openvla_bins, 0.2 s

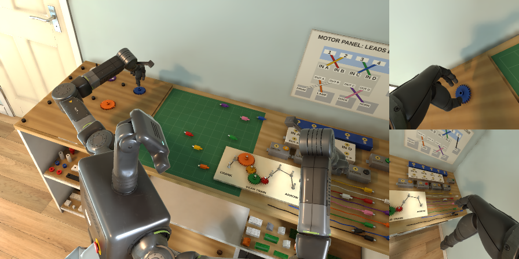R 360 123 922, -4 69 72, 87 -33 37, 96, tips 15 -12 123, 21 106 124, 4 106 125, -13 107 122, -28 104 102. L -272 -244 1576, -4 70 72, -14 71 -69, 37, tips 15 -21 125, 24 -72 126, 6 -72 125, -10 -40 66, -21 -39 59. Base. Camera 1058, 4 -69 -72

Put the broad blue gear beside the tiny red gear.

128 128 128 128 128 128 255 128 128 128 128 128 128 128 128 128 128 128 128 128 128 128 122 134 140 128 128 128 96 128 128 128 128 128 128 128 128 128 128 128 128 128 128 128 128 128 128
